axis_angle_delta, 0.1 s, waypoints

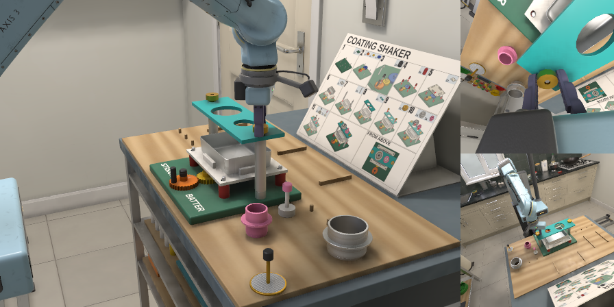R 613 -66 1038, 0 0 -100, 55 84 0, 29. Camera 201 -891 1367, 36 85 -38, 92 -40 -2

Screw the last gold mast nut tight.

position: -0.6 0.8 0.1; rotation: 0.00 0.00 -1.00 38.3; gripper: 0.0
